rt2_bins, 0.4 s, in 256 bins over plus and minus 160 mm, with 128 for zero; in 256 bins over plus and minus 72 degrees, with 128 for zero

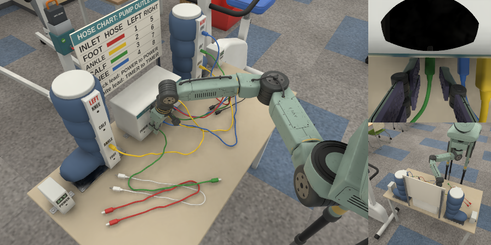R 843 -41 59, 29 0 -96, 0 -100 0, 27. Base. Camera 340 479 913, 37 -54 -76, -81 -58 2

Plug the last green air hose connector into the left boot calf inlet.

0 102 128 174 128 128 137 197 128 128 128
